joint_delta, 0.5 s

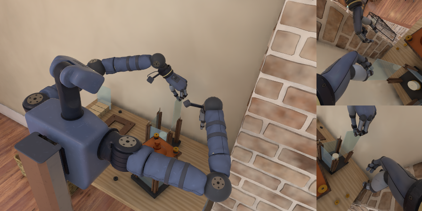R joints 80 85 -59 115 91 -70 12, 477 -366 1204, 5 2 -100, 94 33 6, 38, tips 15 21 124, 24 73 126, 6 74 126, -10 40 66, -21 39 59. L joints 98 -2 -77 66 96 -62 -29, 554 -200 1230, 28 -7 -96, 5 100 -6, 0, tips 15 -42 124, 22 -54 125, 5 -53 125, -10 -41 57, -21 -38 54. Torso joints 781. Base. Camera -450 -606 1994, 71 36 -61, 51 -86 7

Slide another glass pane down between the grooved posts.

R500501500500501500500501t500500500r500500500l501500499 L483509471521500538500500t505468483i498515493m500515491r500500500l501500500 B500500500
